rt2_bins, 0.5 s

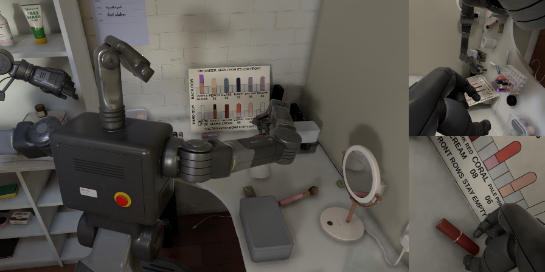R 675 -368 19, 13 -16 -98, 76 65 0, 18, tips 15 24 125, 15 70 125, 6 43 74, -10 40 66, -21 39 60. L 240 282 351, 59 -10 -80, 4 99 -10, 20, tips 15 -22 125, 16 -71 126, 6 -43 74, -10 -40 66, -21 -39 59. Base. Camera -565 -414 862, 79 21 -58, 26 -97 -1

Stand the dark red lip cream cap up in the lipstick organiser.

0 127 129 126 128 128 128 225 128 133 128 128 124 128 128 128 128 128 128 128 128 128 128 128 128 128 128 128 128 202 128 128 128 128 128 128 128 128 128 128 128 128 128 128 128 128 128 128
